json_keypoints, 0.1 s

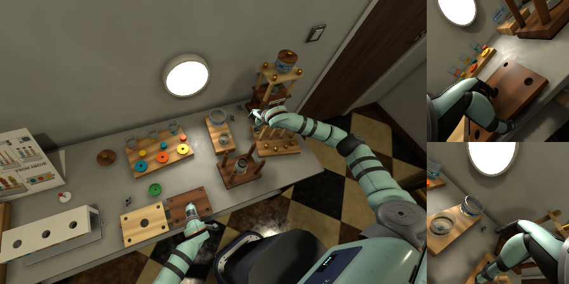R 598 -284 207, 0 -1 -100, 94 -34 0, 80, tips 12 -7 104, 20 86 105, 6 85 105. L 450 157 32, 0 0 -100, -97 25 0, 34, tips 13 -7 105, 13 -71 106, 5 -37 62. Base. Camera 306 228 965, 36 -34 -87, -58 -81 7
{"right": {"points": [598.9, -283.7, 326.5, 551.3, -267.5, 206.6, 645.6, -301.4, 206.5], "thumb": [12.2, -7.3, 104.2], "index": [20.0, 85.8, 105.4], "middle": [5.6, 85.2, 105.0]}, "left": {"points": [450.0, 157.2, 152.1, 424.0, 164.2, 32.0, 476.3, 150.6, 32.1], "thumb": [12.6, -7.5, 104.6], "index": [12.7, -71.5, 105.6], "middle": [5.1, -36.6, 62.4]}, "base": [0.0, 0.0, 0.000]}

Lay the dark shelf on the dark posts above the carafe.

{"right": {"points": [599.0, -283.7, 326.5, 551.3, -267.5, 206.6, 645.6, -301.3, 206.5], "thumb": [12.3, -7.3, 104.5], "index": [19.9, 85.0, 105.4], "middle": [5.6, 85.4, 104.9]}, "left": {"points": [450.0, 157.3, 152.1, 432.4, 162.0, 32.1, 467.9, 152.8, 32.1], "thumb": [13.6, -23.9, 102.6], "index": [13.6, -55.8, 103.5], "middle": [5.0, -36.6, 59.4]}, "base": [0.0, 0.2, 0.000]}
